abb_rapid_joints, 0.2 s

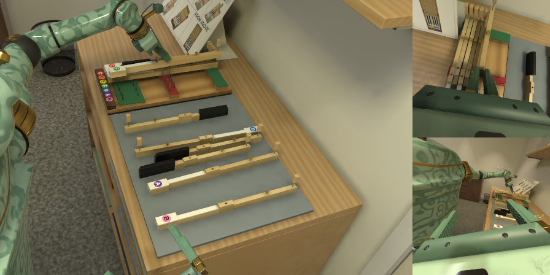R joints 58 36 -27 117 -73 87 -95, 396 -62 241, -41 91 -7, 83 41 38, 110. L joints 146 105 -114 85 -120 76 -26, 467 706 122, 61 17 -77, 26 -96 0, 11. Torso joints 186. Base. Camera 399 -382 814, 15 71 -69, 99 -12 10
T_ROB_R: MoveAbsJ [57.7,35.6,-27.2,117.2,-72.7,86.8,-95.0], vmax, fine, tool0;
T_ROB_R: g_MoveTo 110.0;
T_ROB_L: MoveAbsJ [145.6,104.8,-113.7,84.6,-119.6,76.4,-26.0], vmax, fine, tool0;
T_ROB_L: g_MoveTo 11.2;
Set_torso [186.4];
Set_base [0.0,0.0,0.0];

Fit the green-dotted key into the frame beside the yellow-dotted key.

T_ROB_L: MoveAbsJ [145.7,105.4,-114.2,84.8,-119.5,74.9,-25.4], vmax, fine, tool0;
T_ROB_L: g_MoveTo 0.3;
Set_base [-0.1,0.0,0.0];
